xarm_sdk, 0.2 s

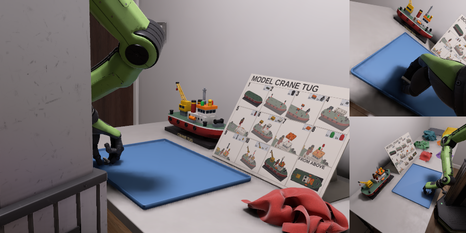R 166 -476 19, 0 -1 -100, -34 -94 1, 21, tips 15 29 124, 23 64 125, 6 65 125, -10 40 66. Base. Camera -600 321 397, 54 -82 -22, -83 -55 2
arm.set_servo_cartesian([165.7, -476.0, 18.7, 179.6, -0.3, -20.0])
arm.set_gripper_position(185)
arm.move_thumb(15.4, 28.7, 124.1)
arm.move_index(23.2, 64.3, 125.1)
arm.move_middle(6.2, 64.9, 124.9)
arm.move_ring(-9.8, 40.1, 66.0)
base.move(0.0, 0.0, 0.0)

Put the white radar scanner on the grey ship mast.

arm.set_servo_cartesian([165.6, -476.1, 18.7, 179.5, -0.3, -20.0])
arm.set_gripper_position(115)
arm.move_thumb(15.4, 32.6, 124.2)
arm.move_index(23.2, 60.8, 125.1)
arm.move_middle(6.2, 61.4, 124.9)
arm.move_ring(-9.8, 40.1, 66.7)
